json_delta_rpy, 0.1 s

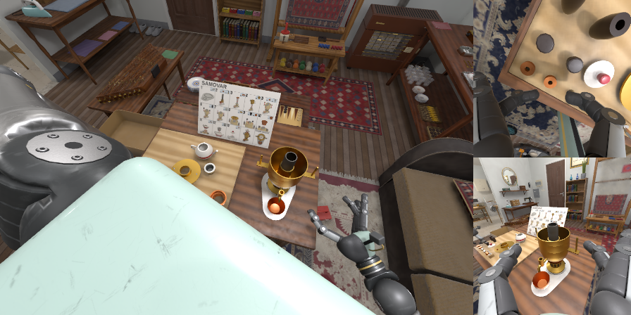R 408 -95 310, 58 81 -8, 81 -58 0, 103, tips 0 -61 145, 23 102 130, 0 60 147, -23 102 129. L 148 645 52, 1 -1 -100, 76 -65 1, 38, tips 0 29 129, 23 -101 131, 0 -27 131, -23 -103 129. Base. Head 35 58. Camera 105 39 871, 43 30 -85, 57 -82 0

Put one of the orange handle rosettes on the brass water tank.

{"left": {"position": {"x": -0.5, "y": 0.7, "z": -5.9}}}
